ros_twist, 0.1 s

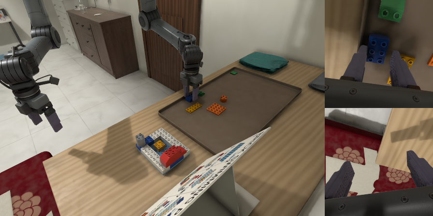R 483 -180 139, 0 0 -100, 50 87 -1, 94. L 265 387 34, 0 0 -100, 79 62 0, 42. Base. Camera 1018 210 560, -79 3 -61, 10 99 -7

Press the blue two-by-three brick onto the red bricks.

right_twist: {linear: {x: 0.000, y: 0.000, z: 0.000}, angular: {x: 0.00, y: 0.00, z: 0.00}}
right_gripper: {position: 0.094}
left_twist: {linear: {x: 0.000, y: 0.000, z: 0.000}, angular: {x: 0.00, y: 0.00, z: 0.00}}
left_gripper: {position: 0.038}
cmd_vel: {linear: {x: 0.000, y: 0.000}, angular: {z: 0.00}}
